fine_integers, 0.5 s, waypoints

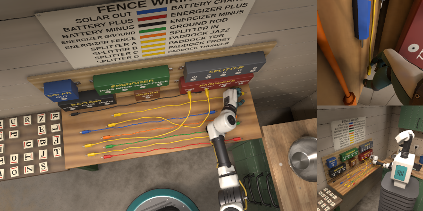R 527 -591 9, 1 -83 -56, 100 1 1, 26, tips 13 19 125, 14 76 126, 6 43 73, -10 40 66, -22 39 59. Base. Camera 288 -89 1293, 25 -10 -96, -37 -93 0
52654,-59080,945,16256,16285,-8543,2576,1271,1869,12451,1402,7592,12561,587,4297,7346,-989,3999,6606,-2166,3948,5923,0,0,0

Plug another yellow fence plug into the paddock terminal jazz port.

52534,-59124,611,16295,16345,-8556,432,1487,2639,12458,1516,6606,12592,589,4306,7329,-992,3993,6587,-2144,3929,5875,9,-5,2
